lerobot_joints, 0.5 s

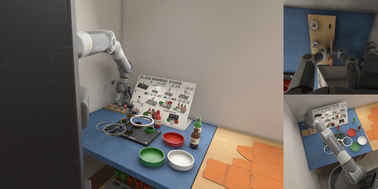R joints 28 78 1 42 -11 64 -3, 757 -325 49, 13 7 -99, 69 -72 4, 0, tips 0 -12 176, 30 115 165, 0 11 178, -30 115 165. Torso joints 884. Base. Camera -484 -129 499, 92 -26 -29, -26 -96 5
{"j1.pos": 27.9, "j2.pos": 78.3, "j3.pos": 1.3, "j4.pos": 42.4, "j5.pos": -10.7, "j6.pos": 64.1, "j7.pos": -2.5, "grip.pos": 0, "thumb_x.pos": 0.0, "thumb_y.pos": -12.0, "thumb_z.pos": 176.1, "index_x.pos": 30.3, "index_y.pos": 115.4, "index_z.pos": 164.7, "middle_x.pos": 0.0, "middle_y.pos": 10.9, "middle_z.pos": 178.0, "ring_x.pos": -30.3, "ring_y.pos": 115.1, "ring_z.pos": 164.7, "t1.pos": 883.5, "forward.pos": 0.0, "left.pos": 0.0, "turn_left.pos": 0.0}

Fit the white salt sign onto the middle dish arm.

{"j1.pos": 27.8, "j2.pos": 73.4, "j3.pos": 1.2, "j4.pos": 46.8, "j5.pos": -10.7, "j6.pos": 64.5, "j7.pos": -2.5, "grip.pos": 0, "thumb_x.pos": 0.0, "thumb_y.pos": -6.3, "thumb_z.pos": 174.2, "index_x.pos": 30.3, "index_y.pos": 105.0, "index_z.pos": 171.3, "middle_x.pos": 0.0, "middle_y.pos": 3.3, "middle_z.pos": 175.1, "ring_x.pos": -30.3, "ring_y.pos": 103.0, "ring_z.pos": 172.4, "t1.pos": 883.6, "forward.pos": -0.1, "left.pos": 0.0, "turn_left.pos": 0.0}
